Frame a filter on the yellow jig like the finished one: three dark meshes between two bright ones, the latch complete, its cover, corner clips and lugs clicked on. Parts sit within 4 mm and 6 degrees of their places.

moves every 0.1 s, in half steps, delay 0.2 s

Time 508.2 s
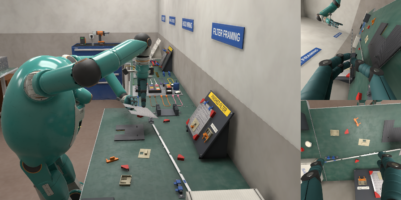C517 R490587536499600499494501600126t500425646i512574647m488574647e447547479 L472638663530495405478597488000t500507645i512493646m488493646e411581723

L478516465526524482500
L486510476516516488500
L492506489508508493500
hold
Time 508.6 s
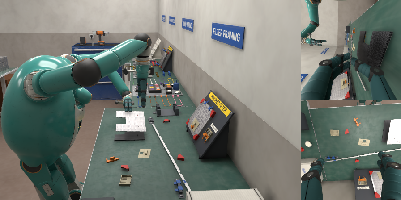C517 R490587536499600499494501600126t500425646i512574647m488574647e446547479 L465644653509516402496599515000t500507645i512493646m488493646e414577721

hold
hold
L501512498497498501500
L503526495496498500500
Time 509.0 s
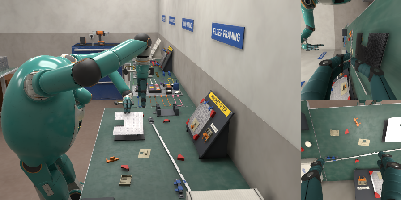C517 R490587536499600499494501600126t500425646i512574647m488574647e446547479 L464645652506519402500598519000t500507645i512493646m488493646e415576721

L501532494496498500500
L502528496
L501526498
L500522500501500498500
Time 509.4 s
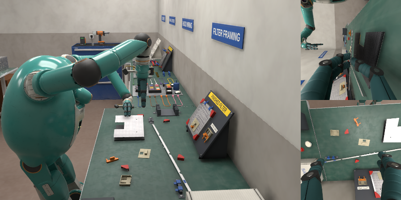C517 R490587536499600499494501600126t500425646i512574647m488574647e446547479 L464650651507517402499599517000t500507645i512493646m488493646e416580720

L499518502507500499500
L499514502518500501500
L500512500527500501500
L500512500535500503500
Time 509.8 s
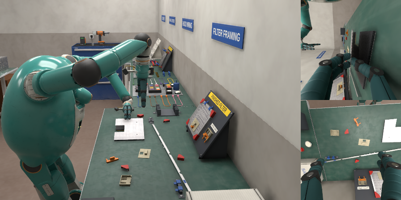C517 R490587536499600499494501600126t500425646i512574647m488574647e446547479 L464655651507520402500598520000t500507645i512493646m488493646e417583719

L499514502539500503500
L502516501539500503500
L500514500533500502500
L500510500527500501500t500488494i500509496m500508497
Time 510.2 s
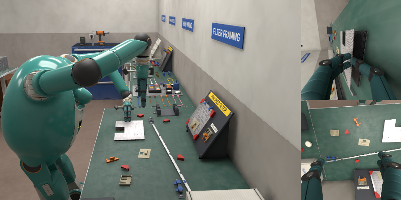C517 R490587536499600499494501600126t500425646i512574647m488574647e446547479 L464658651507544411498590544000t500507645i512493646m488493646e417575720

L500506500521502500500t500495498i500503499m500503499
L499506502518502501500t500500499i500499500m500499500
L500506509514500503500t500501499i500499500m500498500
L500506516510500503500t500503500i500499500
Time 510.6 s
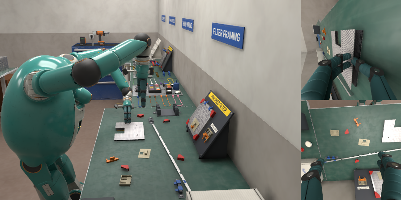C517 R490587535499600499494501600126t500425646i512574647m488574647e446547479 L464659651507559420498581559000t500509646i512492646m488492646e418568719

L498506520506500501500t500503500m500501499e501488498
L497504521i500502499
Lt500504501i500502499
Li500501500
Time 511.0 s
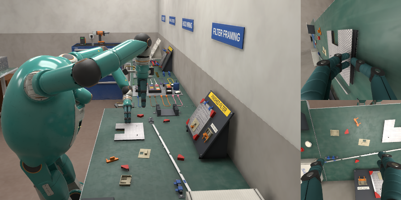C517 R490587536499600499494501600126t500425646i512574647m488574647e447547479 L464660654506564424497577564002t500509645i512489647m488490646e418565719

L500500500i500499500m500500501
Lt500501500m500499501
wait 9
R497510496500494500500t500504500i500496500m500496500 L499484506
R494524490500486500500t500512500i500488500m500488500 L501468514501502498500
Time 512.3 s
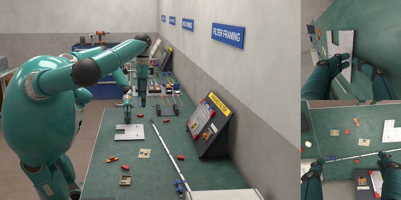C517 R490587536499600499494501600126t500425646i512574647m488574647e446547479 L464660655506564424497577564006t500512645i512489646m488490646e418565719

R488542480500474500500 L506458519500516491500
R485558474500464500500t500510499i500489499m500489499 L513458518500532484500
R481574467500454500500t500507499i500490499m500490499 L517466514499544477500
R477586463500448500500t500506500i500489500m500489500 L519476508500552470500
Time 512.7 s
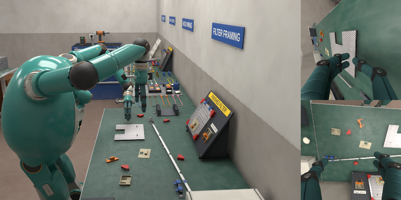C517 R488594533500600499480501598109t500436646i512562647m488562647e445549476 L465653658503564423505576564006t500512645i512489646m488490646e416561720

R476592460500444500500t500506500i500488500m500488500 L519482506499558468500
R475590459501442498500t500506500i500487497m500487497 L521482507499558468500
R476590460501442498500t500508500i500488494m500488494 L523484508500556470500e537500477
R476590460500444500500t500508500i500487487m500487487 L525486509500556470500e539498474
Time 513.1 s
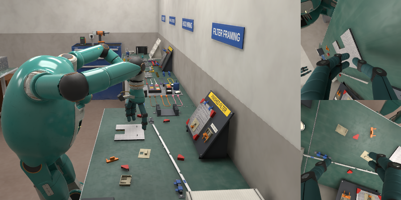C517 R483612525500600499443500582088t500444646i512549647m488549647e438556468 L468648660487565425546571554006t500512645i512489646m488490646e420561717

R476592460500444500500t500509499i500488487m500488487 L526488512501556469500
R476590460500442500500t500509495i500496493m500496493 L527490513502556467500
R475590459500442500500t500509492i500497496m500497496 L526494514503554465500
R475586462500444500500t500510488i500499498m500499498 L527498517504552463500
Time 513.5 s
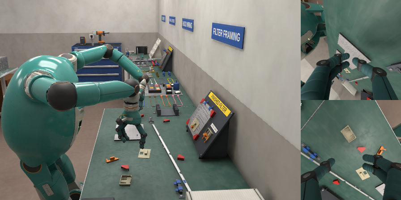C517 R478632516500600500414500552062t500453645i512532633m488532633e430562461 L473645663473571435578555528006t500512645i512489646m488490646e428562713

R478578465500450500500t500512490i500499499m500499499e480512487 L529500518502554462500
R482566470500458500500t500516497i500492497m500492497e486510492 L529502518504554463500
R489548478498470499500t500499500i500500499m500500499e493508496 L529504518504554463500
R493528487499482497500t500498497e495506497 L529504518502554462500
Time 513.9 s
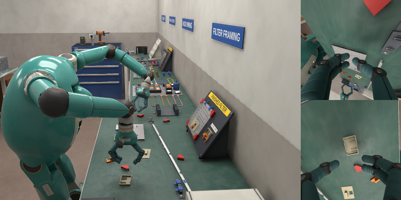C517 R473650508499600500401499515046t500467633i512531631m488531631e425566457 L479645667470580448595531493006t500512645i512489646m488490646e432562709

R494516494500492500500t500498497i500501500m500501500 L524514515503554465500
Rt500508497i500492498m500492498 L524508515506554464500
Rt500500499i500500501m500500501 L523506512510556469500
Rt500498499i500503501m500503501 L522512510512558474500e516492484
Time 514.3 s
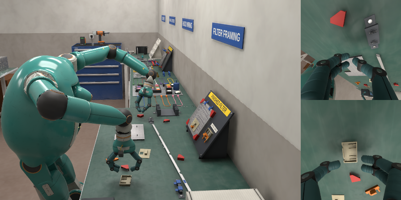C517 R471656506500600500400500503043t500469631i512529630m488529630e424568457 L485647671475589462589506455006t500512645i512489646m488490646e435562707

Ri500505501m500505501 L522514510512558477500e517492482
L522512510513558475500
L519512511513558475500
L516516509513558475500
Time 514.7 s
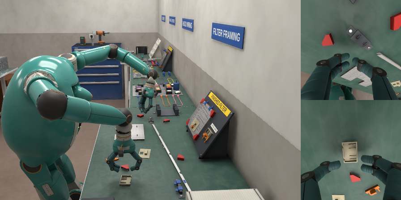C517 R472655506500600500400500503044t500469630i512530631m488530631e424567457 L490649674481596480562496422006t500512645i512489646m488490646e437561704

L517514507512556477500
L515512506511552479500
L511510506510540482500
L507508504507528488500
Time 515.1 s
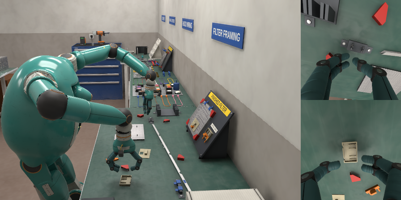C517 R471655506500600500400500503045t500469630i512530630m488530630e424567457 L495652676493600496524497403006t500512645i512489646m488490646e438560704

L504504502503514495500
hold
hold
Lm500499500
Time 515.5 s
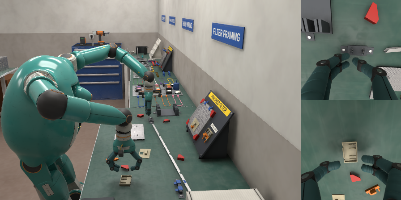C517 R471655506500600500400500503045t500469630i512530630m488530630e424567457 L496654677500600500506500400006t500512645i512489646m488490646e437559704

L500500500t500509503i500491503m500490503
Lt500529507i500471506m500470506
Lt500547504i500450503m500454503
Lt500552497i500447498m500451498
Lt500537494i500462494m500461494
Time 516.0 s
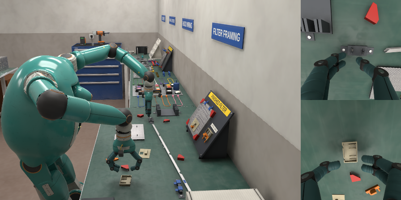C517 R472655506500600500400500503045t500469630i512530630m488530630e424567457 L496654677500600500506500400039t500529651i512473651m488473651e437559704

Lt500521495i500480495
Lm500490497
Lt500503499
R500502500
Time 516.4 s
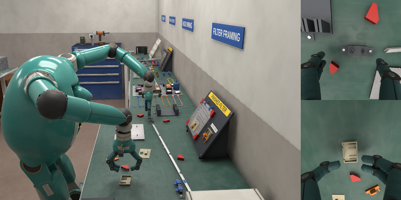C517 R472655506500600500400500503045t500469630i512530630m488530630e424567457 L496654677500600500506500400126t500574646i512428647m488428647e437559704

R502514496
R502526492
R501536489
R500538491
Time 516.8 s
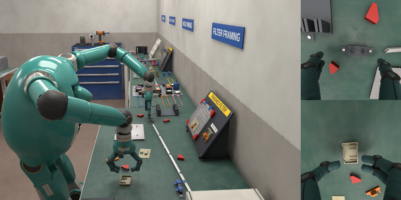C517 R472657505500600500400500503045t500469630i512530630m488530630e424568457 L496654677500600500506500400126t500575646i512426647m488427647e437559704

R500534496
R498524499
R500514500
hold
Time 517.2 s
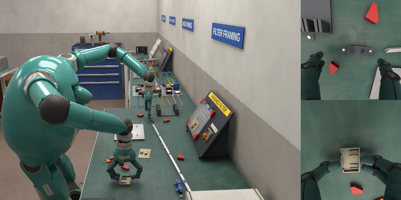C517 R472665504500600500400500503045t500469630i512530630m488530630e425572457 L496654677500600500506500400126t500575646i512426647m488427647e437559704

hold
Rt500506500i500496500m500496500
Rt500507500i500495500m500495500
hold
Rt500499500i500498500m500498500
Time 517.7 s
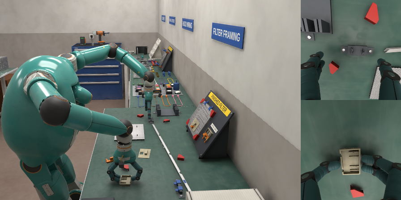C517 R472666504500600500400500503043t500469630i512530630m488530630e425573457 L496654677500600500506500400126t500575646i512426647m488427647e437559704

Rt500502498i500498499m500498499
hold
hold
Rt500504499i500498500m500498500
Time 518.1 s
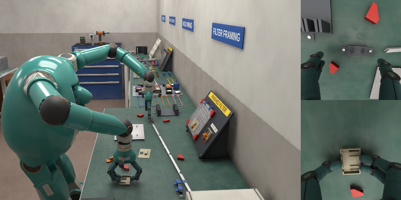C517 R472666504500600500400500503037t500472630i512526630m488526630e425572457 L496654677500600500506500400126t500575646i512426647m488427647e437559704

Ri500497500m500497500
Rt500505498
Rt500506498i500496499m500496499
R500498500 Lt500496500i500504500m500504500
R500484500t500507497i500495498m500495498 Lt500488500i500512500m500512500
R501468503501498498500 Lm500512500
R499464515501490498500t500508497i500493498m500493498 Lt500490499i500510499m500511499
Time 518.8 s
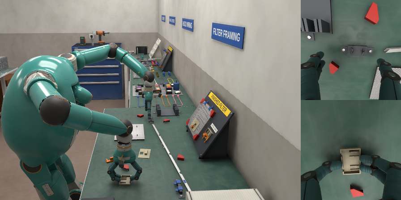C517 R472665504500600500400500503037t500473630i512527630m488527630e425572457 L496654677500600500506500400126t500573646i512428647m488429647e437559704

R495470529500480500500 Lt500493500i500510500m500511500
R492482553499460502500 Lt500494500i500511500m500512500
R489494574500440500500t500510495i500492497m500492497 Lt500494500i500512500m500512500
R487498591500424500500 Lt500494500i500511500m500512498
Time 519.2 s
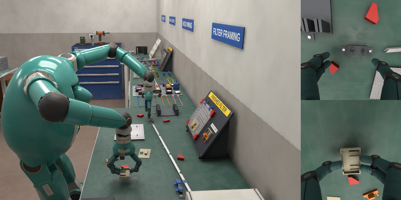C517 R471658508500600500400500492037t500473630i512526631m488526631e425570457 L496654677500600500506500400099t500560646i512443647m488444647e437559704

R486498602500416500500e562524541 Lt500493500i500511495m500512492
R483500607500414500500e568522551 Lt500492500i500512490m500512487
R482500609500414500500 Lt500491499i500513484m500512486
R482498609500414500500 Lt500491496i500511488m500511491
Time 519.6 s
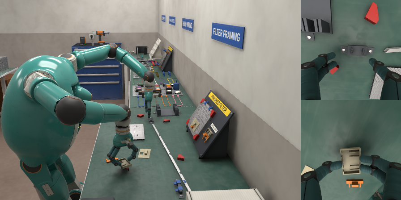C517 R468658528500600500421500439037t500473630i512527631m488527631e435575463 L496654677500600500506500400076t500553646i512457645m488460642e437559704

R485498608500414500500 Lt500491492i500511493m500511496
R485498608501414498500 Lt500490489i500510498m500510499
R483500607501414498500 Lt500488487i500513499m500513499
R483500607500414500500e557510600 Lt500490491i500512500m500512500
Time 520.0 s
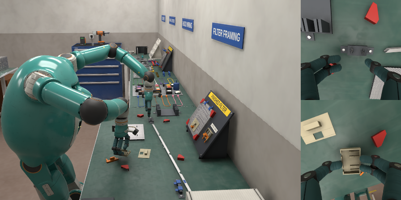C517 R465657552500600500475500403037t500473630i512527631m488527631e450581478 L496654677500600500506500400050t500541641i512472631m488474631e437559704

R485498608500414500500e552502606 Lt500492495i500512500m500510500
R484498610501414498500 Lt500494499i500505500m500505500
R483498607501414498500 Lt500495500i500505500m500503500
R483498607500414500500 Lt500491500m500502500
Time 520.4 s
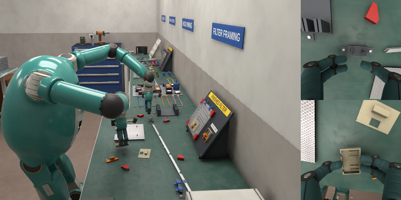C517 R461657578500600500546500411037t500473630i512527631m488527631e464583505 L496654677500600500506500400023t500528629i512486631m488487631e437559704

R482498609500412500500 Lt500489500i500501500m500501500
R483498607501414498500 Lt500496499i500502499m500503499
R485498603501416498500 Lt500497500i500501500m500501500
R487498586501430498500 Lt500495500
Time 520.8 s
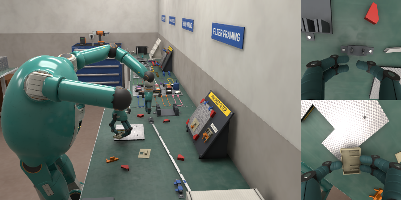C517 R457657598500600500587500450037t500473630i512527631m488527631e468584523 L496654677500600500506500400013t500519630i512488631m488489631e437559704

R489498567500444500500 Lm500499500
R492498548502458501500 Lt500499500m500500499
R495500534503472499500 Lt500497497i500503498m500503498
R498500520501486498500 Lt500498500i500500499m500499500
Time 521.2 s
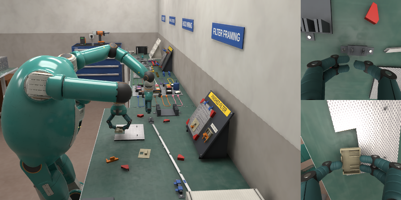C517 R455657616500600500600500496037t500473630i512527631m488527631e467583543 L496654677500600500506500400007t500514630i512489631m488490631e437559704

Li500499500m500499501
hold
Li500499501
R500502500502500501500
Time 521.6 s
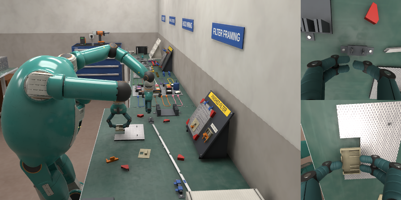C517 R454657619501600500600499506037t500473630i512527631m488527631e466583547 L496654677500600500506500400005t500512629i512490630m488490630e437559704

R501508507506500501500
R502516517511500501500
R504522523515500501500
R501526523515500501500
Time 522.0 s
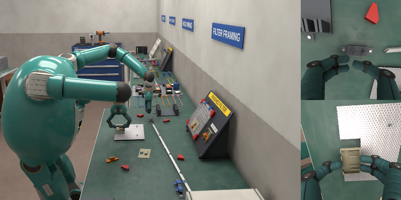C517 R454658620500600503600500506037t500473630i512527631m488527631e466583547 L496654677500600500506500400006t500512630i512489631m488489631e437559704

R501524514511500501500
R500520504
R501512498
R500506496498500499500
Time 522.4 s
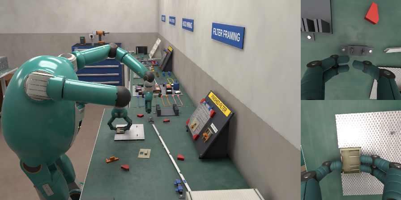C517 R455663624499599512600500506037t500473630i512527631m488527631e466588545 L496654677500600500506500400006t500512630i512489631m488489631e437559704

R500502496494500499500
R500502500487500500500
R500504500482500499500
R500504500485500499500
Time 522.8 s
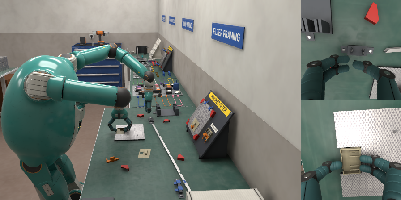C517 R455664624499600509600500506037t500473630i512527631m488527631e465589546 L496654677500600500506500400006t500512630i512489631m488489631e437559704

R500504500491500495500
R499502502497500494500
R499502502500500491500
R499502502502500492500
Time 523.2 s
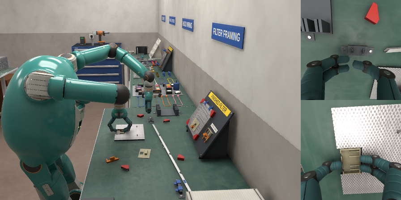C517 R455665624502600500600498506037t500473630i512527631m488527631e464588552 L496654677500600500506500400006t500512630i512489631m488489631e437559704

R500502500501500494500
Rt500508497i500493498m500493498
Rt500503499i500498499m500498499
Rt500499500i500501500m500501500
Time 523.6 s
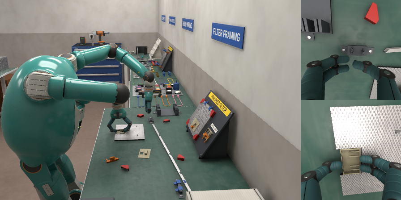C517 R455665624507600500600493506037t500473630i512527631m488527631e464587553 L496654677500600500506500400006t500512630i512489631m488489631e437559704

Rt500498500i500502500m500502500
hold
Rt500498500
R500498500
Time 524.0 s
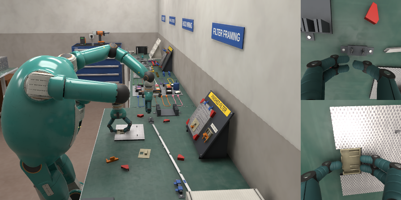C517 R455665624507600500600493506040t500471630i512528631m488528631e464587553 L496654677500600500506500400006t500512630i512489631m488489631e437559704

R500486500
R500472500
R500464500
R500466500
R500478500
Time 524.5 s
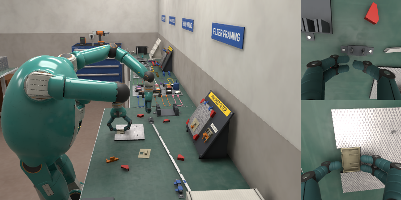C517 R455662624507600500600493506041t500471630i512528631m488528631e464585553 L496654677500600500506500400006t500512630i512489631m488489631e437559704

hold
hold
hold
R500496500 L507512499
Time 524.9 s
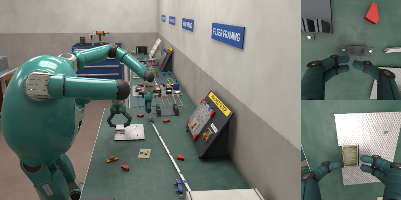C517 R455658624507600500600493506041t500471630i512528631m488528631e465583552 L496654677500600500506500400006t500512630i512489631m488489631e437559704

R500490500 L515524501
R502488501 L517534502
R502488501 L515538501499500497500
R500492500 L509534500
